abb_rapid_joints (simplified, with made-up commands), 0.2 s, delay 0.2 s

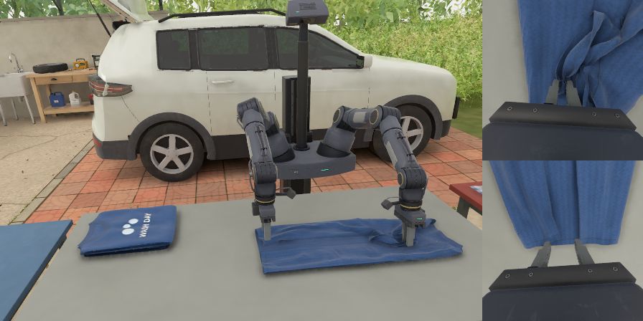R joints 9 60 1 54 -23 65 -89, 635 -295 68, 0 0 -100, 100 1 0, 47. L joints -3 75 -6 39 -17 60 -82, 703 181 25, 12 0 -99, -99 -1 -12, 14. Torso joints 529. Base. Camera 1630 -439 747, -92 7 -38, 9 99 -5
T_ROB_R: MoveAbsJ [8.6,59.9,0.8,53.8,-23.0,65.2,-89.0], v10, fine, tool0;
T_ROB_R: g_MoveTo 47.3;
T_ROB_L: MoveAbsJ [-2.6,74.9,-5.8,39.0,-16.7,60.2,-81.9], v10, fine, tool0;
T_ROB_L: g_MoveTo 14.4;
Set_torso [529.3];
Set_base [0.0,0.0,0.0];

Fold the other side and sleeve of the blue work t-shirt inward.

T_ROB_L: MoveAbsJ [-2.7,74.4,-5.9,40.2,-16.8,59.6,-81.7], v30, fine, tool0;
T_ROB_L: g_MoveTo 7.4;
Set_base [-0.1,0.1,0.0];
